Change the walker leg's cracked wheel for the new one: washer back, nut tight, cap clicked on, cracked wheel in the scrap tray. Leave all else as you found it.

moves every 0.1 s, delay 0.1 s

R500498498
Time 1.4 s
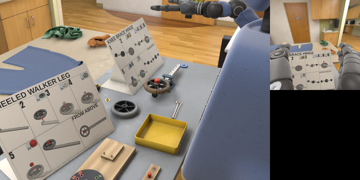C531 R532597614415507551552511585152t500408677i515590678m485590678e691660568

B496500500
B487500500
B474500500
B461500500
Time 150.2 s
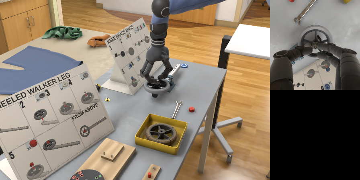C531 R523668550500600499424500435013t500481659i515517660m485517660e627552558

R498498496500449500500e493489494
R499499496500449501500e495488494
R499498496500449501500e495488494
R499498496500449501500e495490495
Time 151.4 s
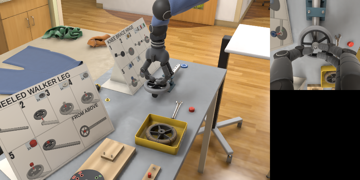C531 R523668546500600501598500480013t500481659i515517660m485517660e622535549

R504498498499449501500
R504498499500449501500
R504499500500449501500e495487491
R502498500500449500500e493485489
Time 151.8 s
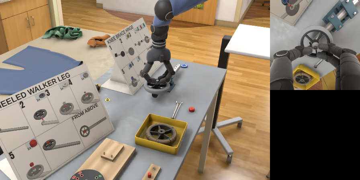C531 R524668546500600500585500552013t500481659i515517660m485517660e622528546

R502498500500449500500
R503498501500449500500
R503499502499450501500
R502498501499458501500
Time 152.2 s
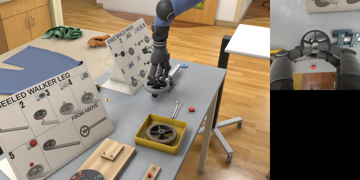C531 R525668547500600500537499593013t500481659i515517660m485517660e620522541

R501498500500477500500e498500500
hold
hold
R500499498500500500500
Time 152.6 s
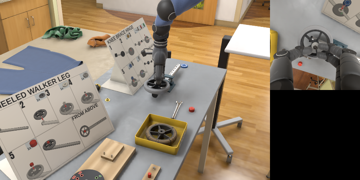C531 R525668548500600500508500600013t500481659i515517660m485517660e620522541

hold
hold
R500499499500502500500t500505500i500495500m500495500e501507505
R500499499500503500500e502510507
